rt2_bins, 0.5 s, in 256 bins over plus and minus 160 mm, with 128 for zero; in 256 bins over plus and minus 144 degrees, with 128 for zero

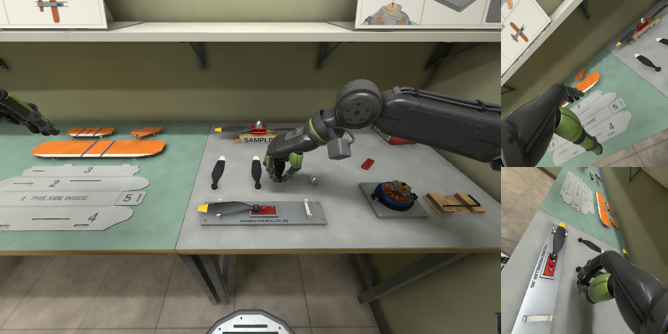R 417 -76 69, 0 -1 -100, 34 94 -1, 9, tips 15 36 124, 24 59 126, 6 60 125, -10 40 60, -21 40 54. L 334 369 218, 0 0 -100, -100 0 0, 96, tips 15 12 123, 21 -106 124, 4 -106 125, -13 -107 122, -28 -104 102. Base. Head 0 43. Camera 104 1 393, 73 0 -68, 0 -100 0

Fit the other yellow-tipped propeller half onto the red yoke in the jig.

0 104 137 129 127 128 95 255 128 131 127 128 126 127 128 126 127 128 129 126 127 129 126 128 128 128 128 128 128 0 128 128 128 128 128 128 128 128 128 128 128 128 128 128 128 128 128 128 128 128
